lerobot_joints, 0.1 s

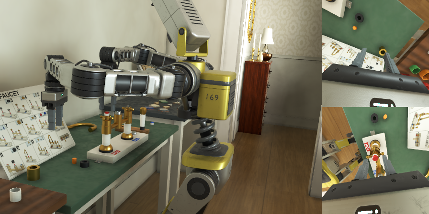R joints 101 1 -89 93 -79 91 2, 350 82 212, 0 0 -100, 100 0 0, 41. L joints 97 65 -92 105 -86 93 -125, 425 312 181, 0 0 -100, -25 97 0, 51. Torso joints 402. Base. Camera -290 1269 502, 32 -92 -20, -94 -34 6
{"right_j1.pos": 100.7, "right_j2.pos": 0.8, "right_j3.pos": -88.6, "right_j4.pos": 92.9, "right_j5.pos": -79.1, "right_j6.pos": 91.0, "right_j7.pos": 2.2, "right_grip.pos": 37, "left_j1.pos": 97.0, "left_j2.pos": 64.9, "left_j3.pos": -92.2, "left_j4.pos": 105.1, "left_j5.pos": -85.8, "left_j6.pos": 93.3, "left_j7.pos": -125.0, "left_grip.pos": 47, "t1.pos": 402.1, "forward.pos": 0.0, "left.pos": 0.0, "turn_left.pos": 0.0}

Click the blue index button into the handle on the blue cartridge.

{"right_j1.pos": 103.7, "right_j2.pos": 5.1, "right_j3.pos": -85.6, "right_j4.pos": 95.3, "right_j5.pos": -75.7, "right_j6.pos": 94.3, "right_j7.pos": 2.1, "right_grip.pos": 37, "left_j1.pos": 97.1, "left_j2.pos": 64.8, "left_j3.pos": -92.2, "left_j4.pos": 105.1, "left_j5.pos": -85.8, "left_j6.pos": 93.4, "left_j7.pos": -124.9, "left_grip.pos": 47, "t1.pos": 402.0, "forward.pos": -0.1, "left.pos": 0.1, "turn_left.pos": 0.0}
